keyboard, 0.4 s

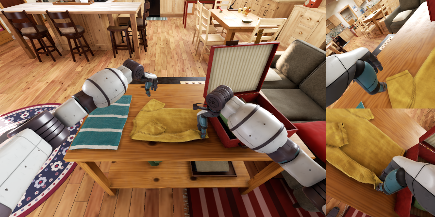R 210 622 430, 1 88 -48, -2 48 88, 0, tips 21 48 154, 31 65 156, 6 63 154. L -77 571 735, 1 100 4, -44 4 -90, 45, tips 21 -25 153, 30 -91 155, 6 -91 154. Base. Head 0 45. Camera 1448, 0 71 71, 100 0 0

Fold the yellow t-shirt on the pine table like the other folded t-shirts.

R> a4 f1 s11 i1
